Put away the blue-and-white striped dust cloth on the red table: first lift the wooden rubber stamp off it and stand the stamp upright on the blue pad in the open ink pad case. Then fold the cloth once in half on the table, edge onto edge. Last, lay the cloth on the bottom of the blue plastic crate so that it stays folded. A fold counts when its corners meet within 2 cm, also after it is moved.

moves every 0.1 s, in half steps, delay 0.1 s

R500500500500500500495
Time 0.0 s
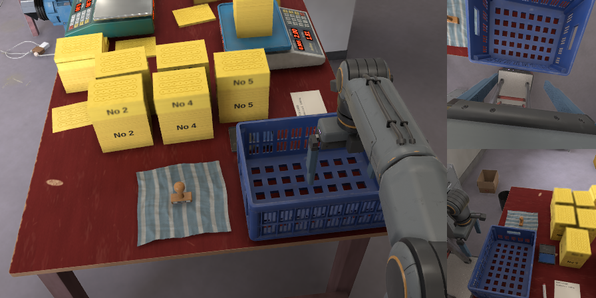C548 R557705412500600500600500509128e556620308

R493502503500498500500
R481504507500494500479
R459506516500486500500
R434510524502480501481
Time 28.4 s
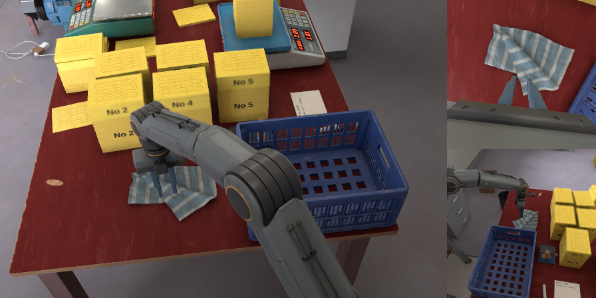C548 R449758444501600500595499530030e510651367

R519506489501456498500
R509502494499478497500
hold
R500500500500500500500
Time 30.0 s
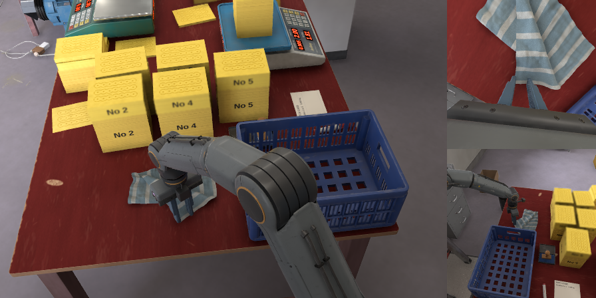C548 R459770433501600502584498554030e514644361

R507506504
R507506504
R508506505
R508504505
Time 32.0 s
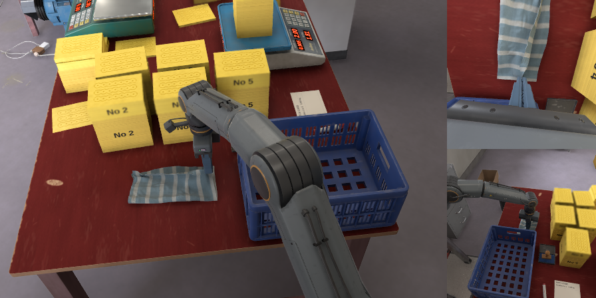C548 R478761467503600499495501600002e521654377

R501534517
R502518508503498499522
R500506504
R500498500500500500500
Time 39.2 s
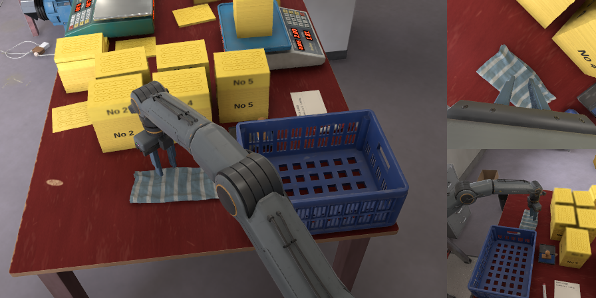C548 R443761468501600502582499558038e504670382

R436514504502576504500
R455508504502554504500
R476506504501532503500
R487500501
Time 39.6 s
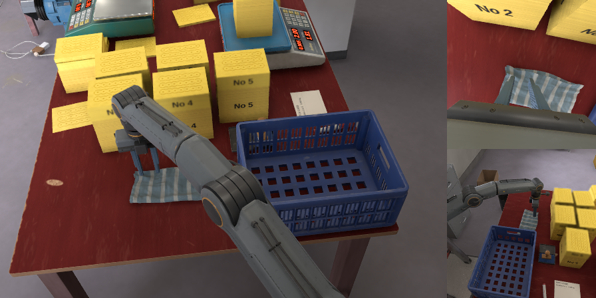C548 R431763469500600503599500514038e497682384

hold
R500498500500500500500
hold
R500500500
R493506500
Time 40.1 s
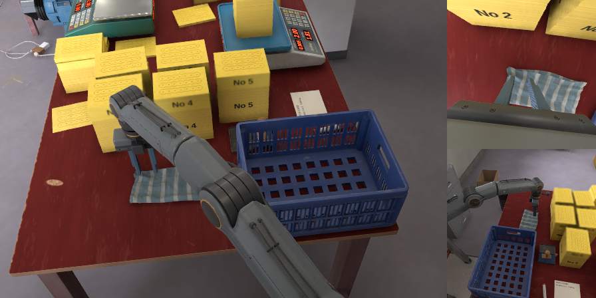C548 R430763469500600503599500510038e496684384

R484516499497500501497
R479528499496500500500
R482536498496500500500
R488530500
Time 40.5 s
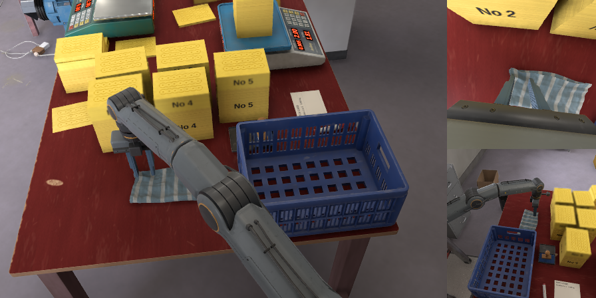C548 R428766469500600501599500510038e494690386

R497520501497500501462
R503508502
R509504501
R509506501
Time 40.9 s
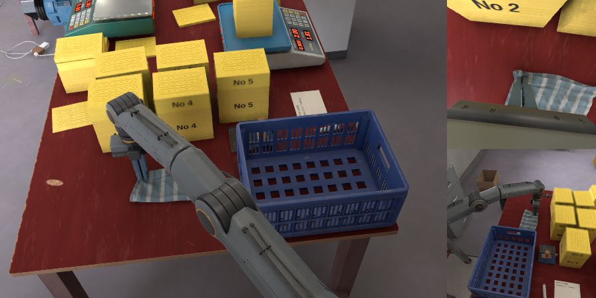C548 R426770469500600500599500510002e493695387

R510504499
R509504501
R512504500
R511504502
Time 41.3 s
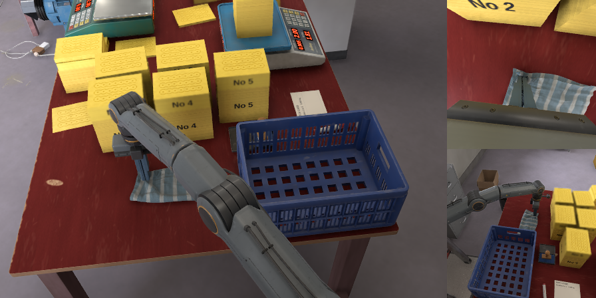C548 R428770469500600500599500510002e494692387

R509504501
R507496500
R507484500
R510462499
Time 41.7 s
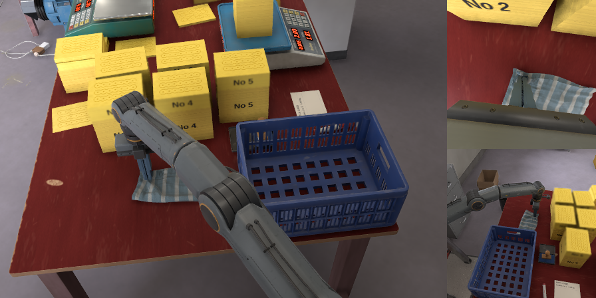C548 R430770469500600499599500510002e495690387

R514444500
R521436497
R521440497
R517454496
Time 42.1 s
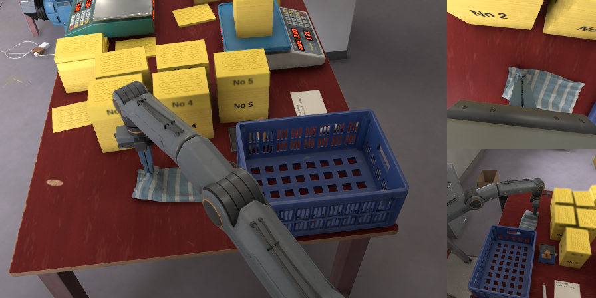C548 R433760469500600500599500510002e497684386

R511472498
R507488500
hold
R500500500
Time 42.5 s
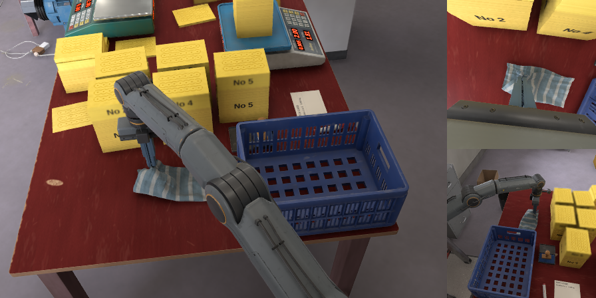C548 R435753469500600500599500510002e499680385

hold
hold
hold
R499508497500504500500
R498520496500508500500
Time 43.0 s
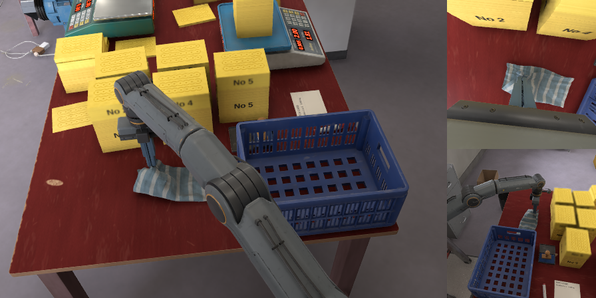C548 R435753469500600500599500510002e499680385

R496536495500512500500
R495548497502514501500
R494548501
R494540506500504500500
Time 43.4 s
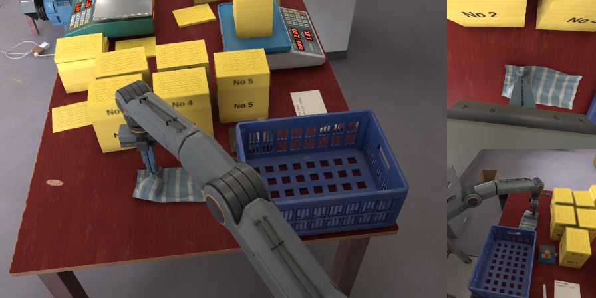C548 R434762468500600500600500502002e498680384

R496528507
R498516503
R499506502
hold
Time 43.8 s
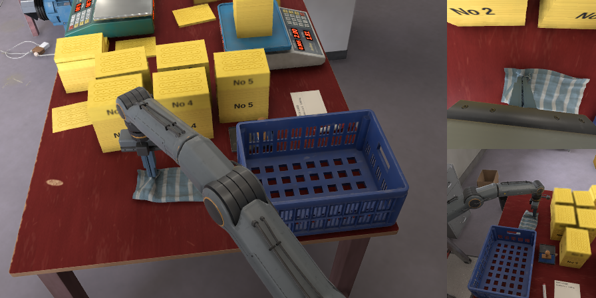C548 R434767469500600500600500501002e497684386

hold
hold
R499508502
R498516503
R496518502
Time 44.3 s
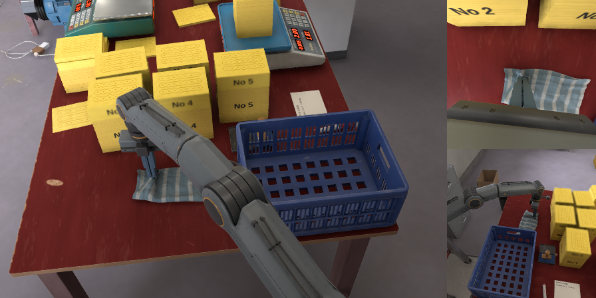C548 R433767469500600500600500501002e497684386

R496514502500500500510
R493508503
R490504501500500500519
R488502500
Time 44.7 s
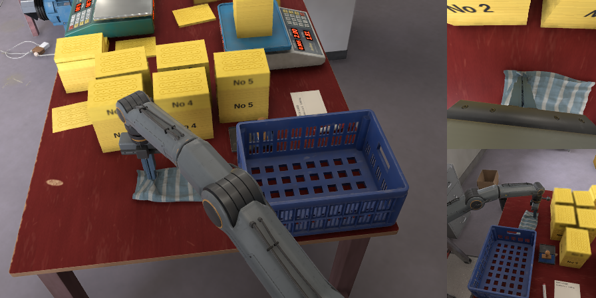C548 R433770470500600500600500501002e496687387

R488502500500500500528
R488502500
R488502500502500501536
R488502500
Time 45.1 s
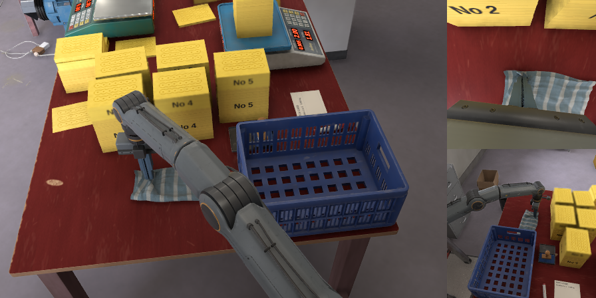C548 R430770470500600500600500501012e495690387

R491500499
hold
R497500501
hold
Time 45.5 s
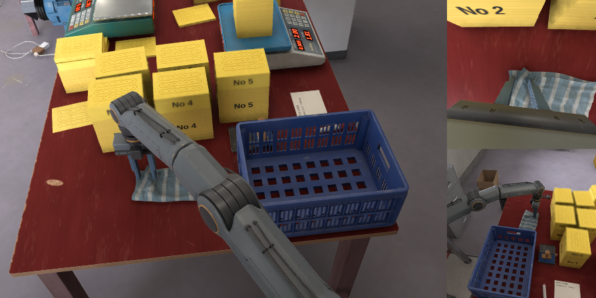C548 R428770470500600500600500501038e494692387

hold
hold
R500490500
R504480500500500500490
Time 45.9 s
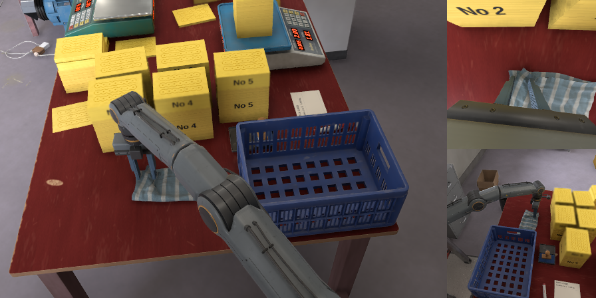C548 R428770470500600500600500501038e494692387

R519468503
R538468503499500502475
R557480504
R563502505499500502500
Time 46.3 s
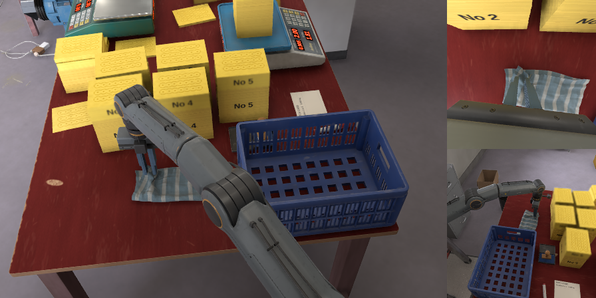C548 R433764470499600500600501501013e497686386

R546522506
R521532501
R504530500500500500500
R500518500500500500512
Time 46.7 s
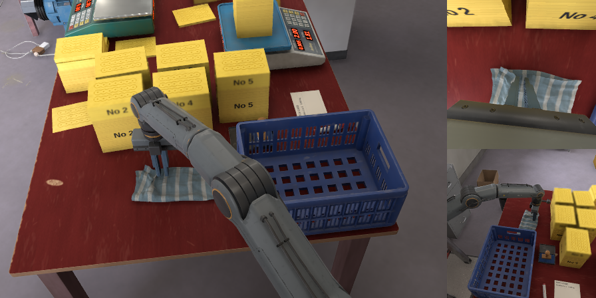C548 R441769471498600500600502501013e502678386

R493508500
R487504499500500500525
R484504499
R486502500500500500514
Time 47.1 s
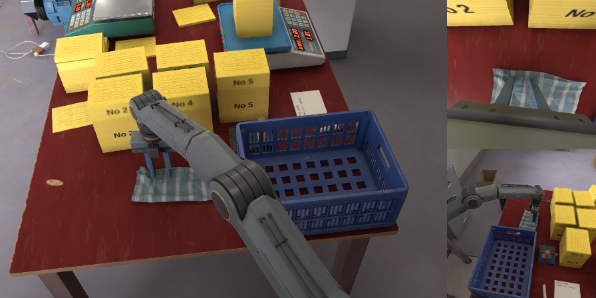C548 R440770471498600500600502501038e501680386

R484502499
R486502500500500500513
R484502499
R484502499500500500513
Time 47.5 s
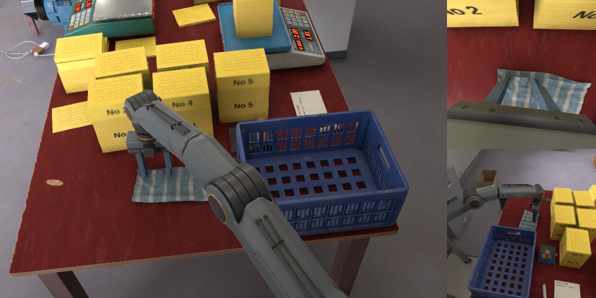C548 R437770471499600500600501501064e499683387

R481502500
R484502499
hold
R496504500501500498500
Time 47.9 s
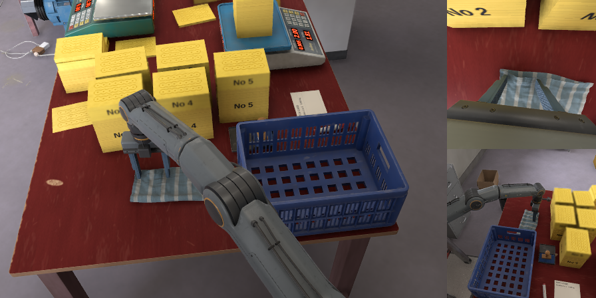C548 R433770471499600500600501501077e497686387

hold
hold
hold
hold
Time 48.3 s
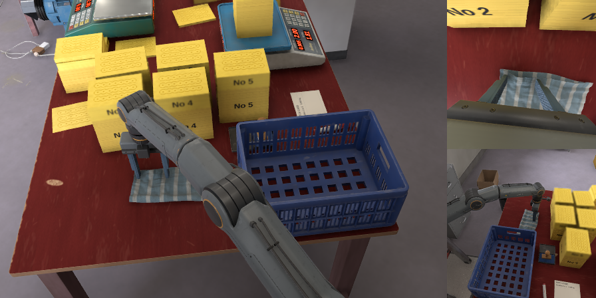C548 R433770471500600500600500501077e497687387

R497502501499500502507
R494502501
R494500501502500497500
R496498500504500493490
R487498499505500492490
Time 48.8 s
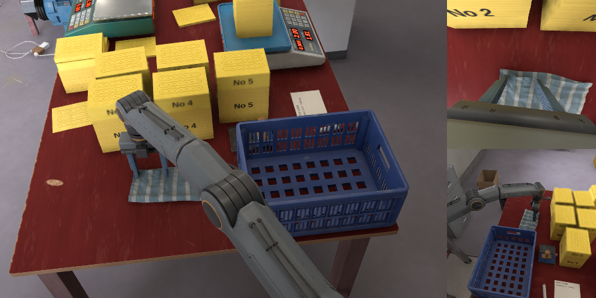C548 R432770471501600501600499501079e496688387

R478500500506500494460
R471502500505500496460
R477502499501500498471
R484506499495500504500
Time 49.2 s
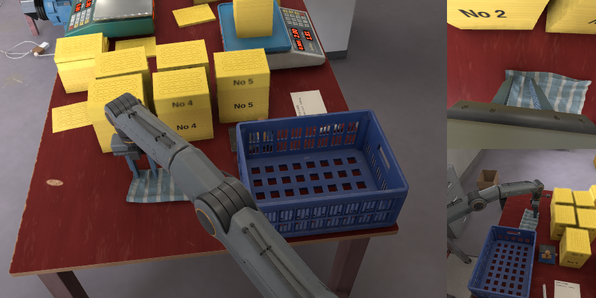C548 R428770471504600505600496501038e492693386

R496508500492500509500
R500508500493500507500
R502506501495500504490
R504506500
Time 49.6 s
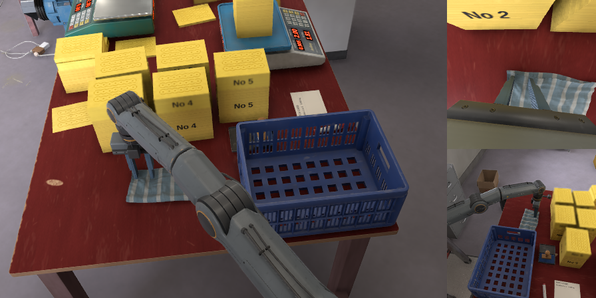C548 R426770471500600500600500501029e492698388

R510506499500500500490
R513506499
R514506500500500500491
R513506501
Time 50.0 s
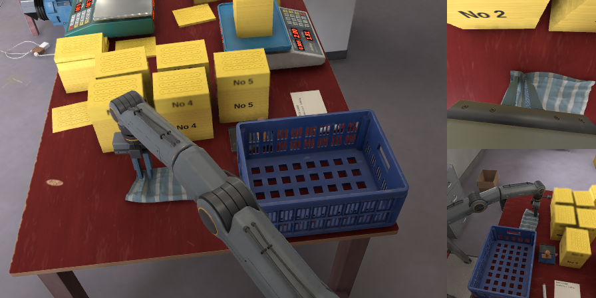C548 R428770471499600500600501501010e494695388

R512506500498500499495
R510506499498500499495
R510506499
hold
